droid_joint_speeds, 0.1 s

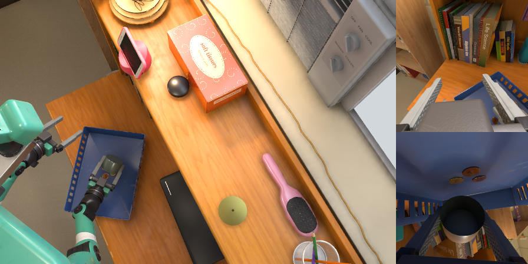R joints -58 6 44 78 37 -41, 331 57 62, 87 27 -42, -19 95 23, 70. L joints 0 -26 136 0 -53 0, 335 200 268, 84 0 -54, 0 -100 0, 80. Torso joints 403. Base. Camera 241 -416 1550, 25 17 -95, 57 -82 0

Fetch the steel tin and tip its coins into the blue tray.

[0.00, 0.00, 0.00, 0.00, 0.00, 0.00, 0.25, 0.00, 0.00, 0.00, 0.00, 0.00, 0.00, 0.00, 0.000, 0.000, 0.000, 0.00]
